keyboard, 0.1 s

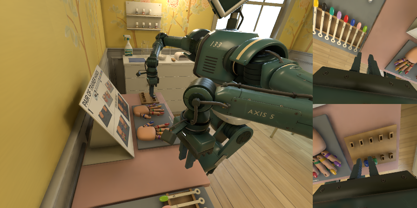R -14 436 889, 0 100 1, -21 -1 98, 19. L 100 345 284, 0 100 1, -43 -1 90, 21. Base. Camera 488, 2 50 87, 100 -4 0

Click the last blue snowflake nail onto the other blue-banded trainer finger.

R> f4
